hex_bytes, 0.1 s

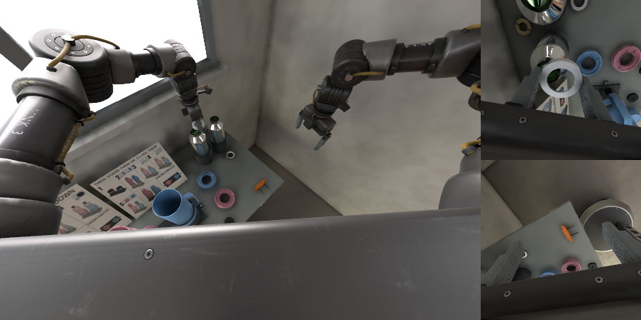R 267 510 399, 0 100 0, 47 0 -88, 110. L -191 547 500, 1 100 0, 44 -1 -90, 53. Base. Camera 874, 0 87 49, 100 0 0

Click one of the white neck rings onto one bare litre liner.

80080080080080080000082D7C68218018067DD9C8800800800
